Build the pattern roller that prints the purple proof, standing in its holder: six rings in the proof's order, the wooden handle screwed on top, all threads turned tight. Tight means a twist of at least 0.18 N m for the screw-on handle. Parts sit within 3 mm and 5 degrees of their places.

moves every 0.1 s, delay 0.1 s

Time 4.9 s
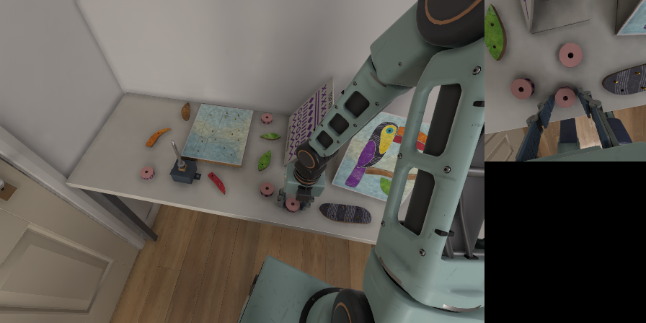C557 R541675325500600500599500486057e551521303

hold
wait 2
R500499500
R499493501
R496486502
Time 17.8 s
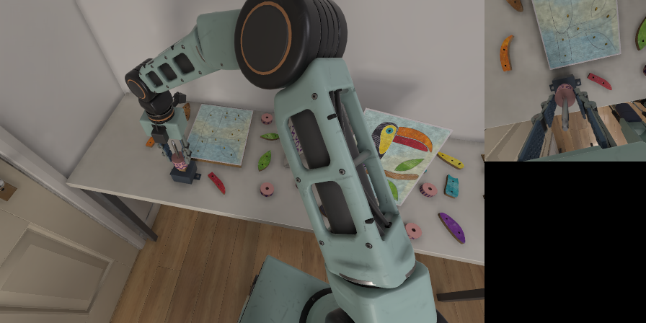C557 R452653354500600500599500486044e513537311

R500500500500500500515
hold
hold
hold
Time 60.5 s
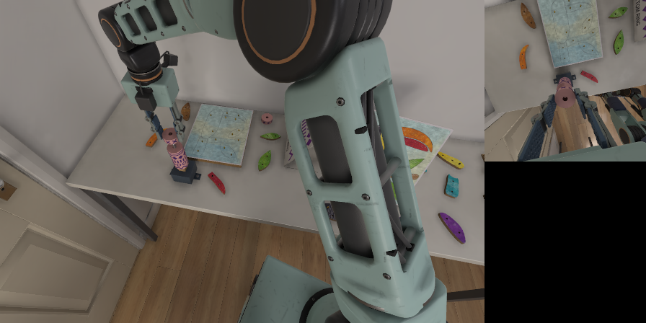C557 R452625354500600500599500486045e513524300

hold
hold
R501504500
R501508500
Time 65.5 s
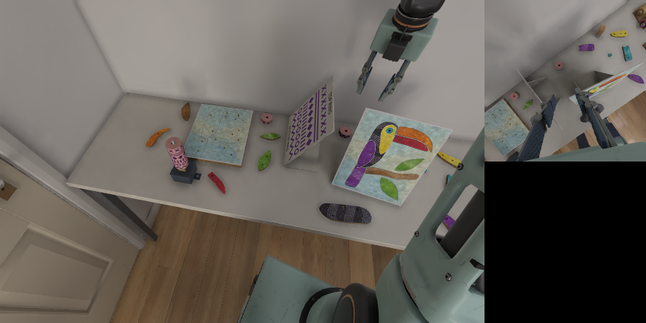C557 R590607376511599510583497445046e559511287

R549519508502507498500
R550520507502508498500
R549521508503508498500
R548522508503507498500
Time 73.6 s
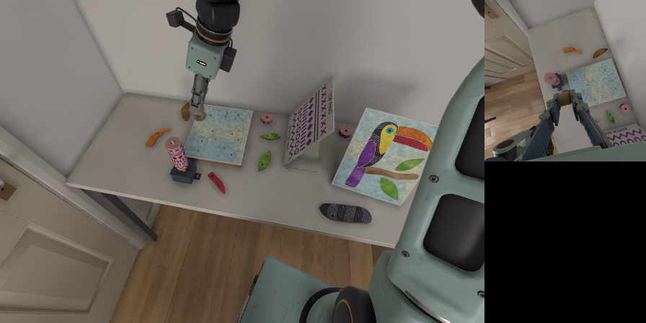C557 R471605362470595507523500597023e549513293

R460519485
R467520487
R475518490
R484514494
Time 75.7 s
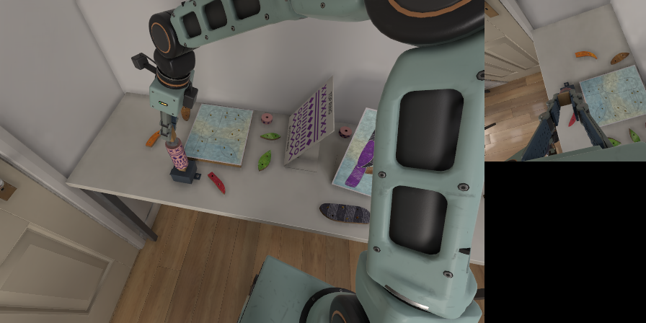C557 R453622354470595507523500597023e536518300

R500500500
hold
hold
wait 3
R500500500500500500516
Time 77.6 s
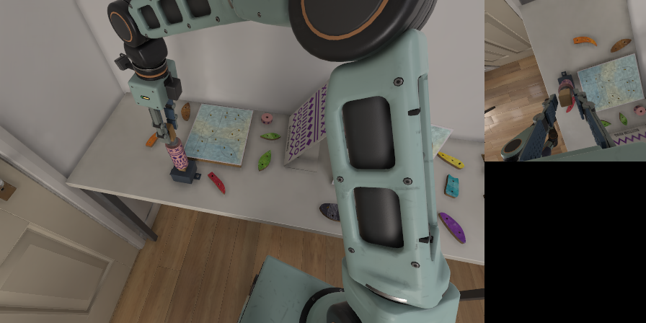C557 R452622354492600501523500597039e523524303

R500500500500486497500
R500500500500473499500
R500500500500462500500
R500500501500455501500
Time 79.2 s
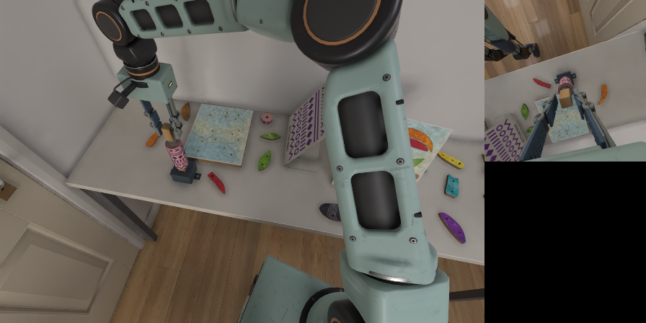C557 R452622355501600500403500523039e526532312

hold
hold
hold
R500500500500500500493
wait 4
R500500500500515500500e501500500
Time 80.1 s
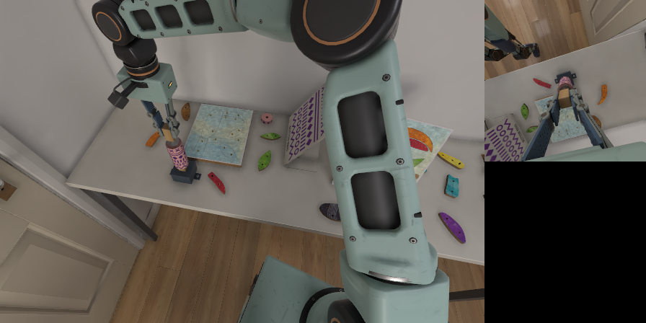C557 R452622354501600500403501523023e526532312

R500500500500530500500
R500500500500541500500
R500501500500548500500
R500501500500551500500
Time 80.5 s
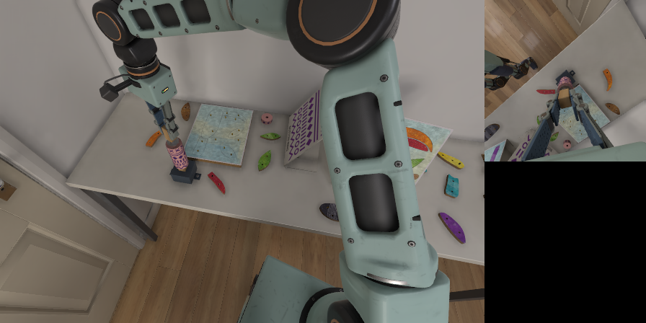C557 R452622355501600500425500566023e525531311

R500501500500552500500
R500501500500552500500
R500501500500552500500
R500501500500552500500
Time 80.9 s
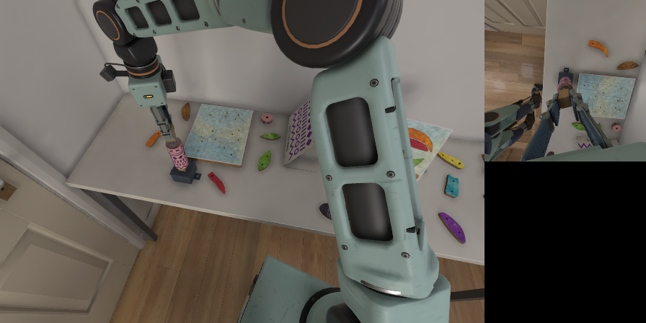C557 R452622355500600500493500600023e521527306

R500501500500552500500
R500501500500552500500
R500501500500551500500
R500501500499551500500
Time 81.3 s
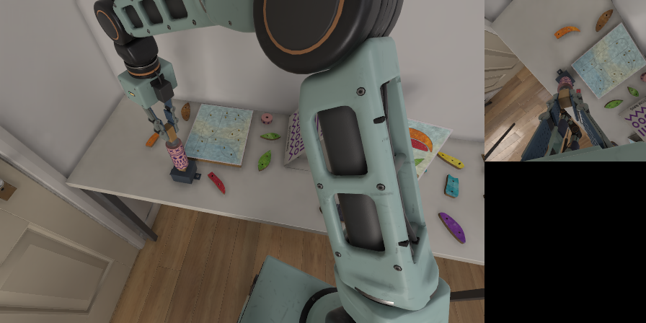C557 R452622355500600500558500581023e517525302

R500501500499551500500
R500501499500551499500
R500501499500551499500
R500501500499553500500
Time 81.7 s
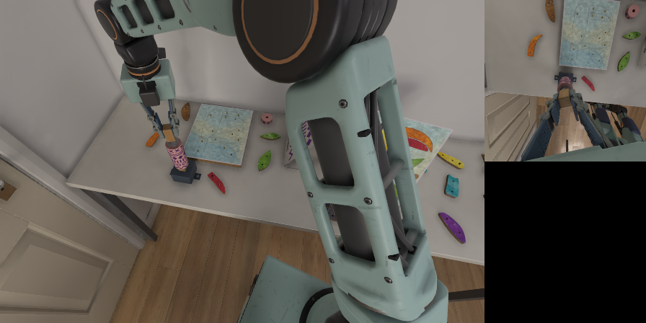C557 R452622354500600500600500507023e513523298

R500501500499552500500e494499495
R500501500500552500500
R500501499500551500500
R500501500499551500500
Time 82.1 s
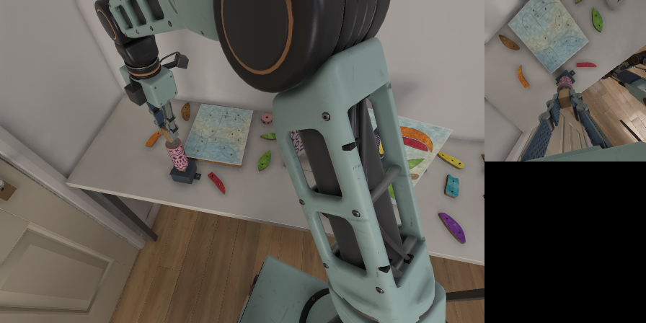C557 R452622355499600500575501434023e510522295

R500501500499551500500
R500501500500544499500
R500501499500535499516
R500501500500520500500
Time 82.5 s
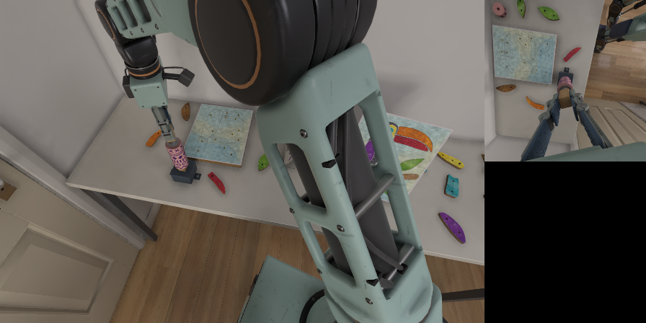C557 R452622354499600501515501401023e506521291

R500501501500506500500
R500500500500501500500
R500500500500498500500
R500500500500485500500
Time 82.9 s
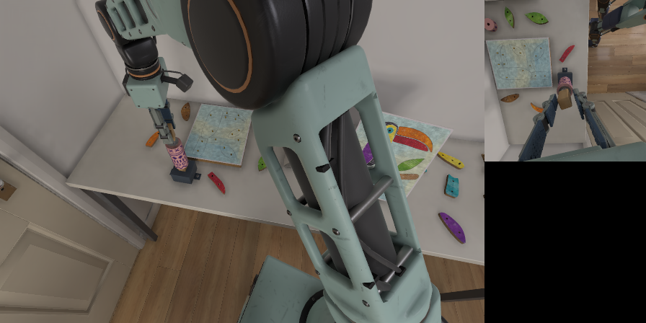C557 R452622354499600500503500400039e505521291

R500500500500470500500
R500500500500457500500
R500500500500448500500
R500500500500445500500
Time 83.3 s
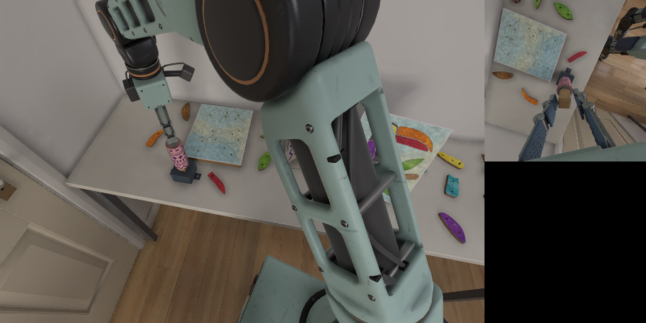C557 R452622354499600500543500409039e507521292

R500500500500446500500
R500499500500445500500
R500499500500445500500
R500500500500446500500
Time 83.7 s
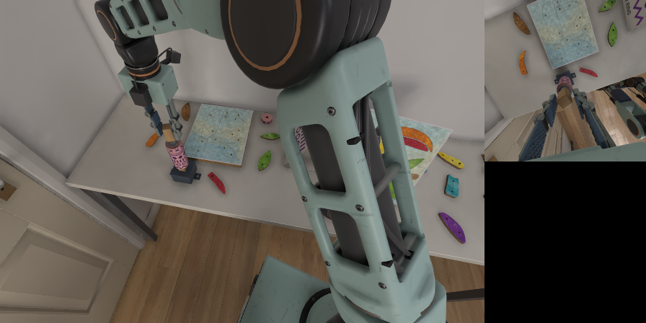C557 R452622354500600500598500481039e511522296

R500500500500445500500
R500500500500444500500
R500500500500445500500
R500500500500445500500e512506512
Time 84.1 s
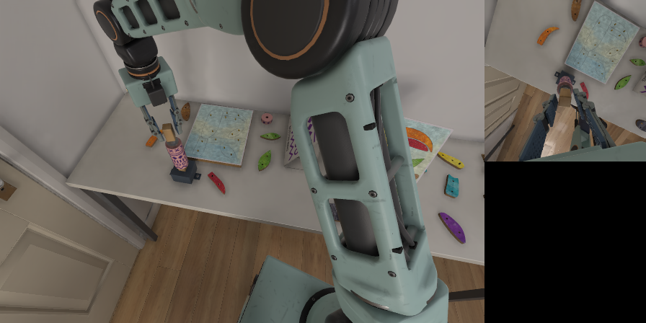C557 R452622354500600499586500551039e515524300

R500500501500445500500
R500500501500445500500
R500500500500445500500
R500501499500446500500
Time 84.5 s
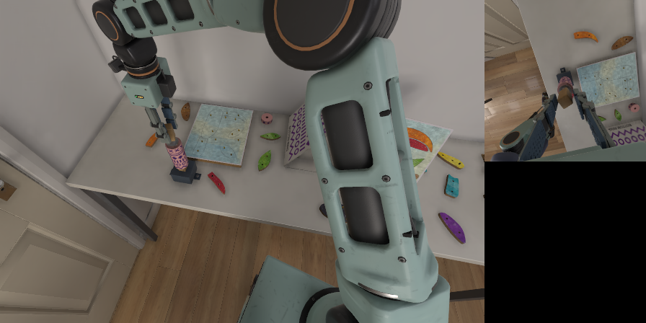C557 R452622355501600500510500600039e519526305

R500500500500445500500
R500500500500445500500
R500500500500445500500
R500500500500444500500
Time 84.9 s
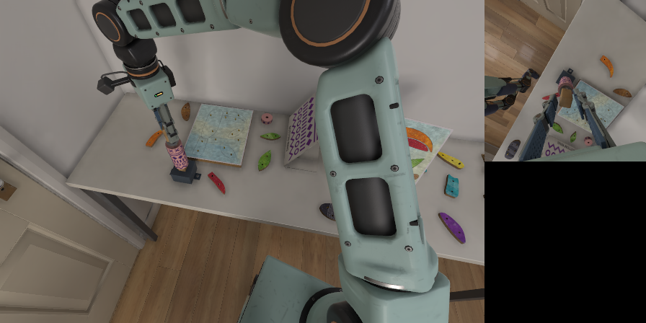C557 R452622354501600500433501574039e523529309

R500500500500447500500
R500500500500453500500
R500500500500463500500
R500500500500478500500e506506506
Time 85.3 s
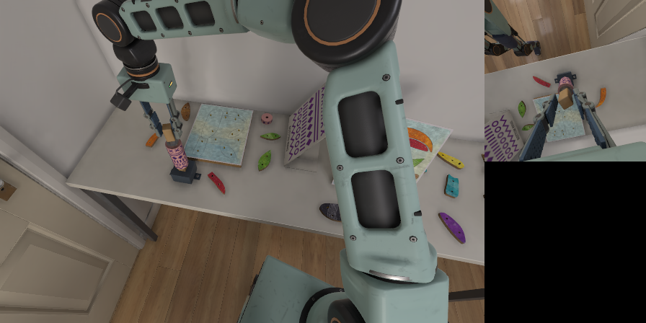C557 R452622354501600500400501509039e526533312

R500500500
hold
R500500500500501500477
hold
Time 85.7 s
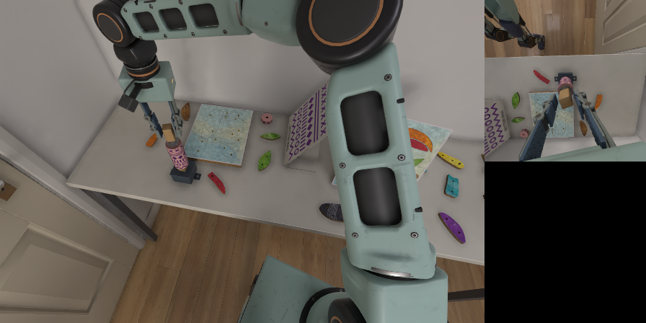C557 R452622354501600500400501496039e528534314

hold
hold
hold
hold
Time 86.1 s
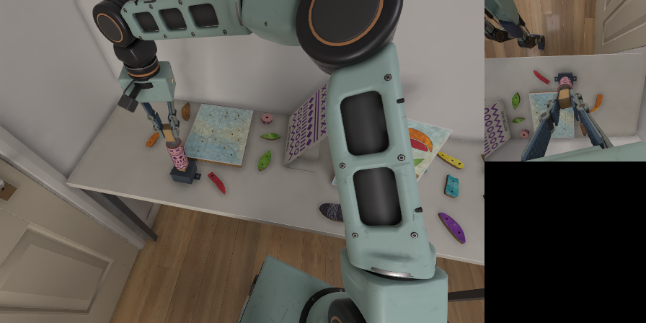C557 R452622354501600500400501497023e528534314

R500500500500502501500
R500500500500515501500
R500500500500530500500
R500500500500543500500
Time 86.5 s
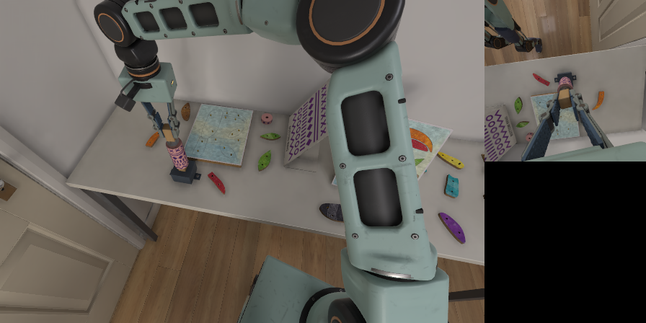C557 R452622354500600500401500513023e528534314

R500500500500550500500
R500500500500554500500
R500501500500555500500
R500501500500555500500
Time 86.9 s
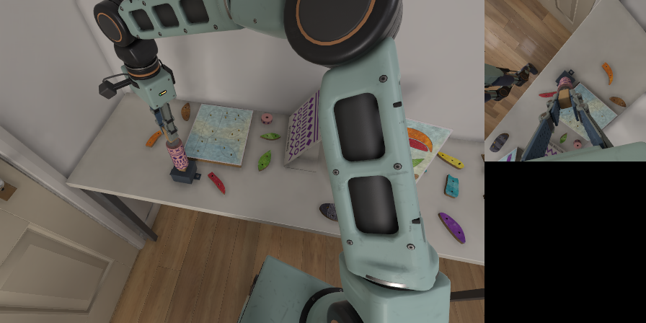C557 R452622354500600500429500570023e524530309

R500501500499555499500
R500501500499555499500
R500501500500555500500
R500501500500554500500e493496492
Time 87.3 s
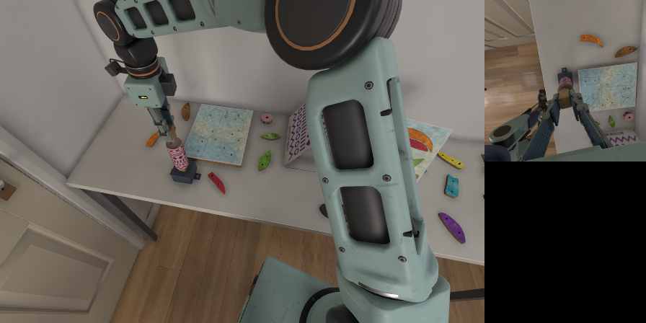C557 R452622354500600500516500599023e520526305

R500501500500555500500
R500501500499556499500
R500501500499555499500
R500501500500555500500
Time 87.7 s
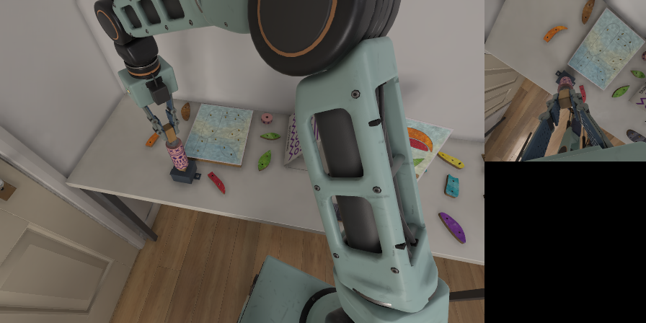C557 R452622355500600499583501555023e516524301

R500501499500555500500
R500501499500555500500
R500501500499555500500
R500501500499555500500
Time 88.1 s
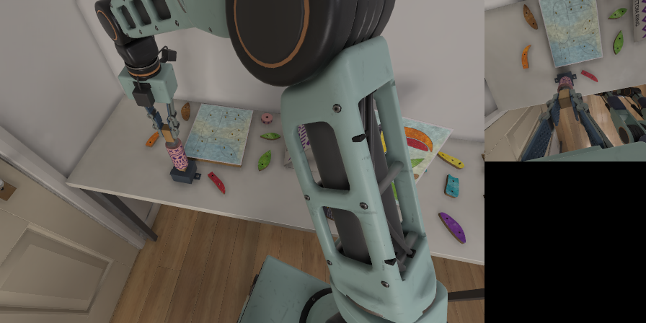C557 R452622354499600500597501476023e512522297

R500501500499556499500
R500501499500555499500
R500501500500554500500
R500501500500547500500
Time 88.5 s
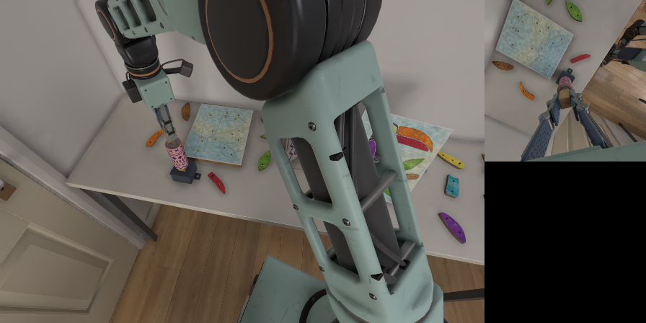C557 R452622354499600500556500417023e508521293

R500501500499537500500
R500501500500521499500
hold
R500501500500501500500
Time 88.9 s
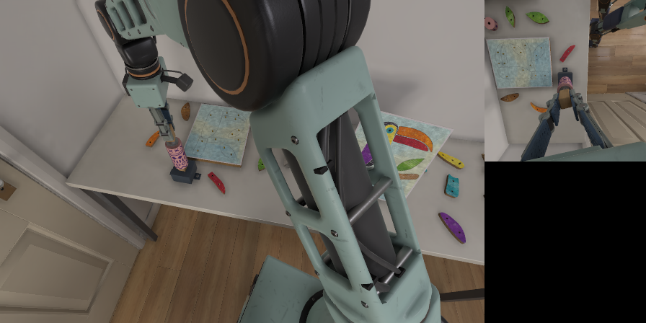C557 R452622354499600500504501400023e505521290

hold
R500501500500500500516
hold
hold
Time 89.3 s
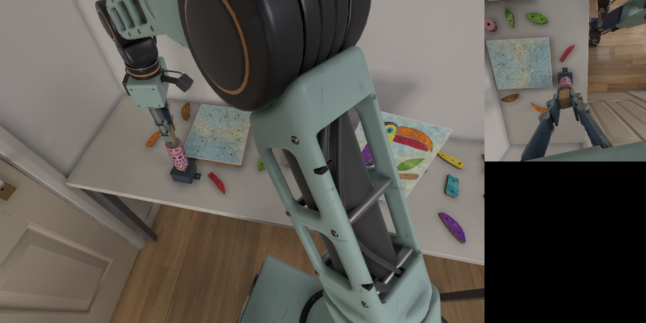C557 R452622354499600501503501400026e505521290

hold
R500500500500497500500
R500500500500485500500
R500500500500470500500
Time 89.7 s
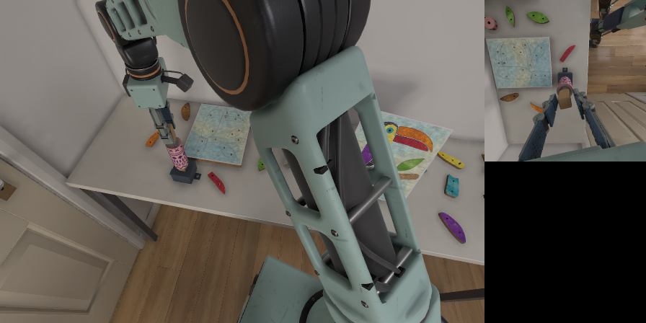C557 R452622354499600500505501400039e505521290

R500500500500457500500
R500500500500449500500
R500500500500446500500e512502511
R500499500500445500500
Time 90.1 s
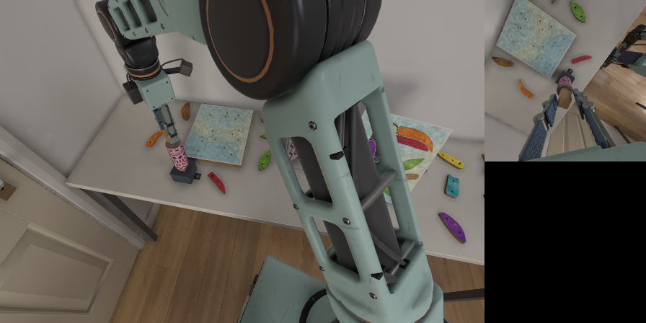C557 R452622354500600500569500427039e508521293

R500499501500445500500
R500500500500445500500
R500500500500445500500
R500500500500445500500
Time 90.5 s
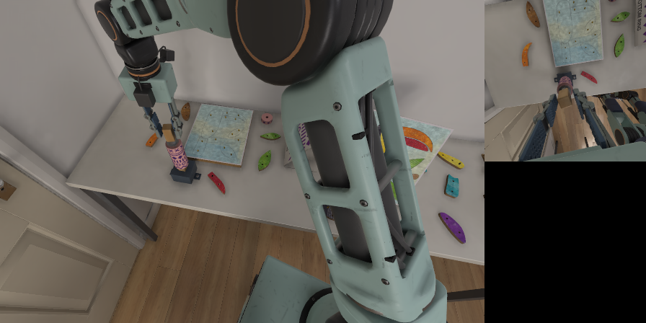C557 R452622354500600499600500502039e512523298

R500500500500446500500
R500500500500445500500
R500500500500445500500
R500500500500445500500
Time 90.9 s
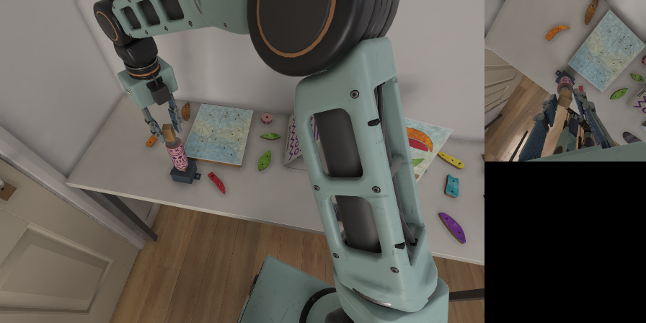C557 R452622354500600500574500568039e516524301

R500500500500445500500
R500500500500445500500
R500500500500444500500e512508512
R500500500500445500500
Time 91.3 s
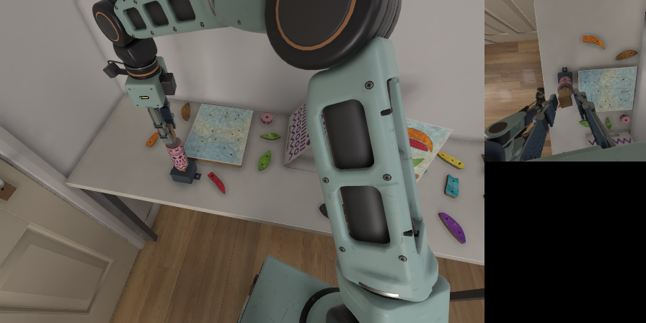C557 R452622354501600500489500599039e520527305

R500500500500445500500
R500501499500445500500
R500500500500446500500
R500500500500446500500
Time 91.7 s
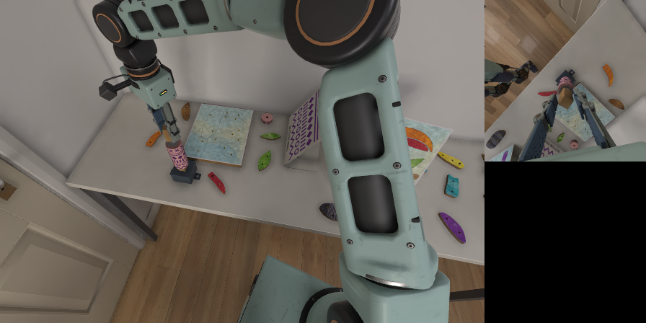C557 R452622354501600500419500559039e524530310

R500500501500453500500
R500501500500463500500
R500500500500479500500
hold
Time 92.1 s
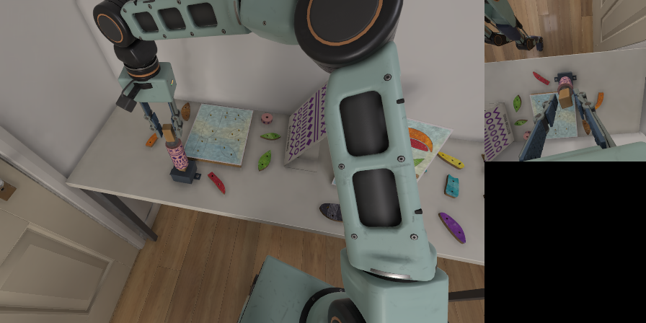C557 R452622354500600500400501499039e527533313

R500500500500499500500
R500500500500500500477
hold
hold
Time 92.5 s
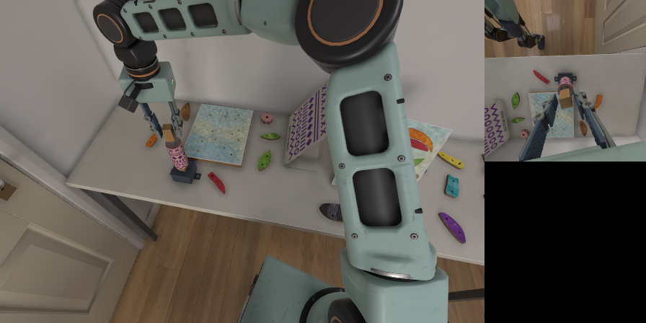C557 R452622354501600500400501496037e528534314

hold
hold
hold
R500500500500503500500
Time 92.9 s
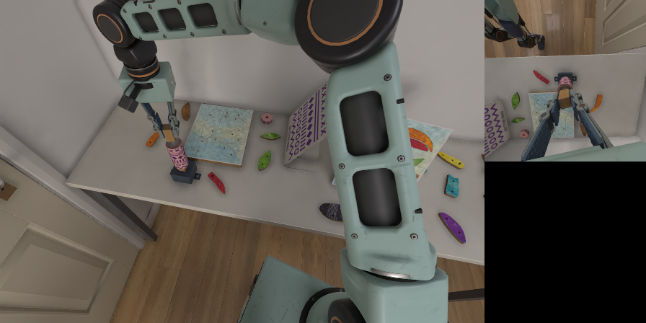C557 R452622354501600500400501496023e527534314

R500500500500515500500
R500500500500530500500
R500500500500542500500e496494494
R500500500500550500500
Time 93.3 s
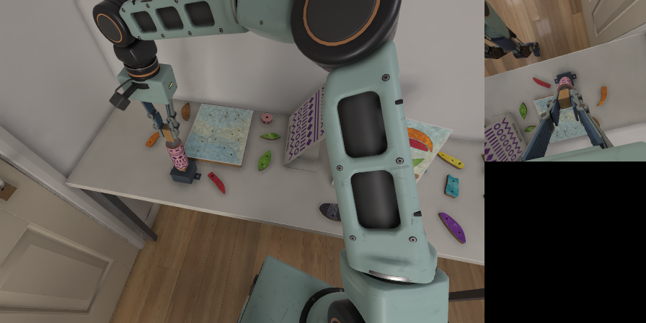C557 R452622354501600500404501528023e526532312

R500500500500554500500
R500500500500556500500
R500500500500556500500
R501500500500555500500
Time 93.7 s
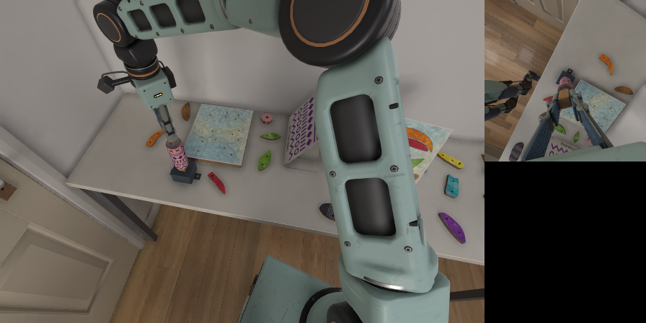C557 R452622354500600500446500584023e523529309

R500501500500555500500
R500501500500556500500
R500501500500555500500
R500501500500555500500
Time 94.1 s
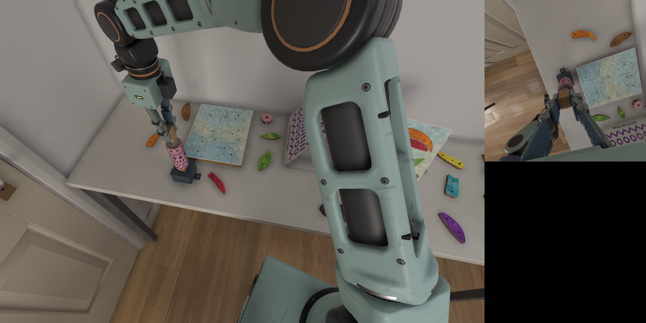C557 R452622354500600500526500597023e519526304

R500501500500556500500
R500501500500555499500e492497493
R500501500499554499500
R500501500499555500500
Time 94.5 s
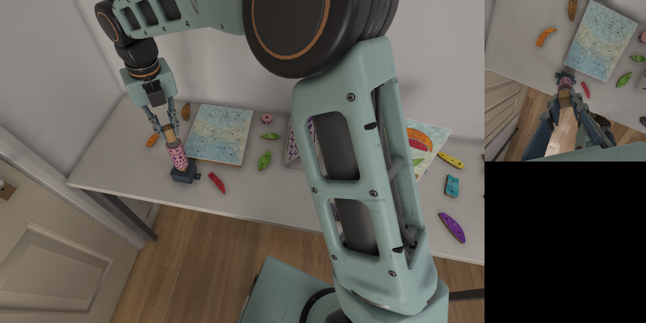C557 R452622355500600500593500537023e515524300

R500501499500555500500
R500501499500554500500
R500501500500556500500
R500501500499555500500
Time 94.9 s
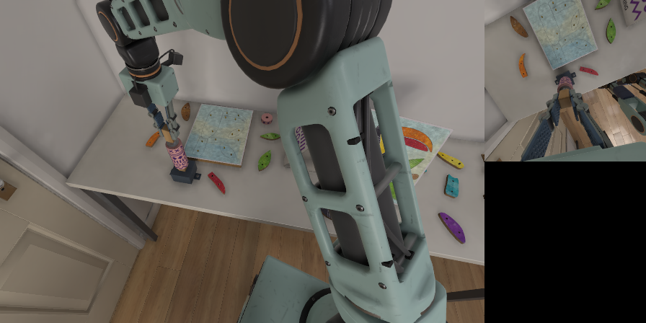C557 R452622355499600500594501465023e511522296

R500501500499554500500
R500501500500554499500
R500501499500547499500
R500501500500538500516
